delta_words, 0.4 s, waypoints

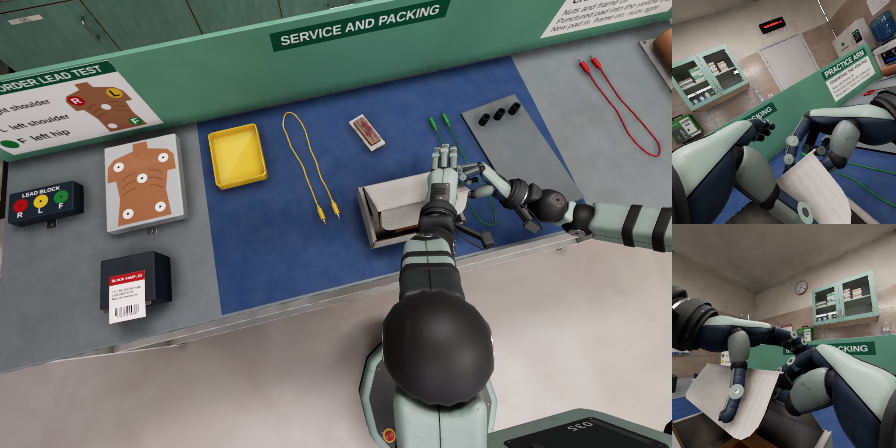R 234 639 279, -93 35 -13, -32 -58 75, 2, tips 11 30 104, 19 44 105, 5 45 103, -8 36 47. L 232 630 288, 38 80 45, 5 47 -88, 81, tips 12 29 91, 18 -108 92, 3 -108 93, -10 -109 90. Base. Camera 779, -2 95 30, 100 2 0

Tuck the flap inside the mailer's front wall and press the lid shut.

R down 4 near 3 tipnear 1 tipright 1 close 2t508525488i498493497m498484490r500500500 L left 1 up 2 away 3 tipaway 3t498498501i500501500m500500500r499501500 B500500500
